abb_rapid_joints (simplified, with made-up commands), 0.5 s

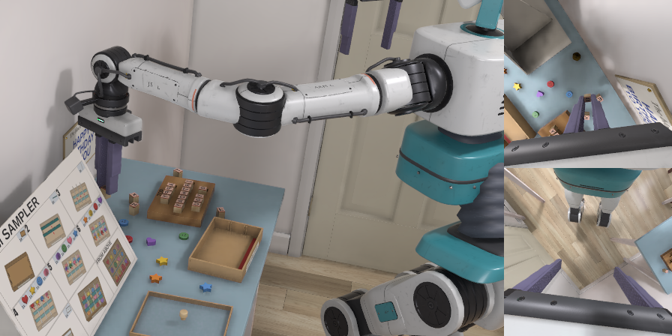R joints 123 9 -89 88 -57 97 -99, 372 20 294, 0 0 -100, 0 100 0, 128. L joints 57 83 -52 57 84 -91 -99, 364 701 66, 1 0 -100, 95 32 1, 16. Torso joints 208. Base. Camera -838 1317 817, 69 -57 -45, -58 -80 12
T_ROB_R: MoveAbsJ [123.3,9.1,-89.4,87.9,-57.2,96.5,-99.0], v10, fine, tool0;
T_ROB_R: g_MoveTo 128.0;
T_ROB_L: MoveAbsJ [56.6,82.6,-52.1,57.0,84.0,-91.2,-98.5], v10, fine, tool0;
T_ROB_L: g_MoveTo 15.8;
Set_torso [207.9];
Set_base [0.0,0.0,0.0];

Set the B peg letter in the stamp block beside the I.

T_ROB_L: MoveAbsJ [51.4,89.5,-52.1,90.3,89.7,-89.5,-53.4], v300, fine, tool0;
T_ROB_L: g_MoveTo 0.0;
Set_base [-0.1,-0.1,0.0];
